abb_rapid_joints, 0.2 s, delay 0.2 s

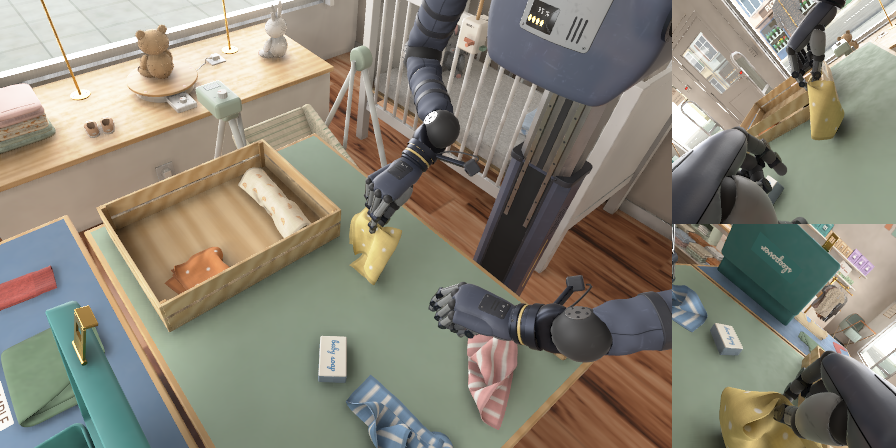R joints -15 24 -45 121 -40 -59 59, 371 -91 928, 32 1 -95, 95 3 32, 0, tips 16 52 123, 15 68 125, 6 45 63, -10 43 56, -22 42 51. L joints 21 50 -54 95 112 -36 -80, 426 136 918, 10 -36 -93, -23 90 -38, 30, tips 15 -16 124, 15 -78 125, 7 -44 75, -10 -40 66, -22 -40 59. Torso joints 877. Base. Camera 872 329 1604, -46 -51 -72, -76 65 3
T_ROB_R: MoveAbsJ [-14.6,23.7,-44.5,121.2,-39.8,-59.1,59.5], vmax, fine, tool0;
T_ROB_R: g_MoveTo 0.0;
T_ROB_R: Set_thumb [15.7,52.5,122.7];
T_ROB_R: Set_index [14.7,67.7,125.1];
T_ROB_R: Set_middle [6.4,45.4,63.1];
T_ROB_R: Set_ring [-10.0,42.6,55.7];
T_ROB_R: Set_little [-21.8,41.8,51.0];
T_ROB_L: MoveAbsJ [20.6,50.5,-54.2,94.9,111.9,-35.6,-80.1], vmax, fine, tool0;
T_ROB_L: g_MoveTo 29.7;
T_ROB_L: Set_thumb [15.2,-15.9,124.3];
T_ROB_L: Set_index [15.1,-77.7,125.0];
T_ROB_L: Set_middle [6.6,-43.5,74.5];
T_ROB_L: Set_ring [-9.9,-39.7,66.0];
T_ROB_L: Set_little [-21.8,-39.5,59.0];
Set_torso [877.4];
Set_base [0.0,0.0,0.0];

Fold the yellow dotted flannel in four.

T_ROB_R: MoveAbsJ [-15.4,25.6,-42.5,122.3,-50.4,-53.1,66.3], vmax, fine, tool0;
T_ROB_R: g_MoveTo 0.2;
T_ROB_R: Set_thumb [17.1,67.5,116.5];
T_ROB_R: Set_index [17.3,49.8,120.0];
T_ROB_R: Set_middle [6.4,44.8,63.0];
T_ROB_R: Set_ring [-10.1,42.9,55.4];
T_ROB_R: Set_little [-21.4,41.5,51.5];
T_ROB_L: MoveAbsJ [20.7,50.4,-54.3,94.9,111.8,-35.6,-80.0], vmax, fine, tool0;
T_ROB_L: g_MoveTo 29.8;
T_ROB_L: Set_thumb [15.2,-16.0,124.3];
T_ROB_L: Set_middle [6.6,-43.6,74.6];
T_ROB_L: Set_little [-21.4,-39.6,58.6];
Set_base [-0.1,0.0,0.0];
